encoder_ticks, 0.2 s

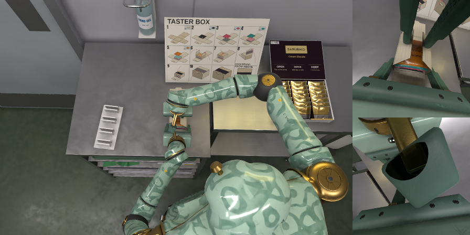R joints 93 8 -103 86 -129 93 75, 480 0 932, 13 -5 -99, 37 93 0, 27. L joints 17 13 -48 113 17 -79 53, 452 9 865, 68 -31 -66, -41 -91 0, 82. Torso joints 352. Base. Camera 117 144 1934, 33 -13 -93, -35 -94 0
3104,2142,877,3032,584,3109,2897,27,2241,2201,1500,3337,2240,1147,2647,82,352,0,0,2048

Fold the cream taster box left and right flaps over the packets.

3091,2139,872,3024,577,3100,2900,26,2243,2200,1499,3333,2240,1145,2645,78,352,0,0,2048
